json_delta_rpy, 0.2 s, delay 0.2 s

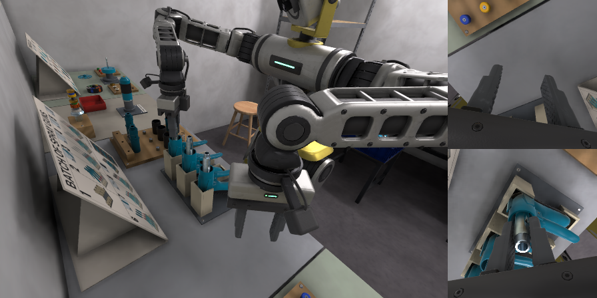R 415 -117 157, 0 0 -100, -71 -70 0, 18. L 469 290 184, 0 0 -100, 76 -65 0, 48. Base. Camera 672 426 497, -54 -63 -56, -80 60 8

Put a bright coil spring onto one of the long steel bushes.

{"right": {"position": {"x": 0.0, "y": 0.0, "z": 2.4}, "grip": 0.28}}
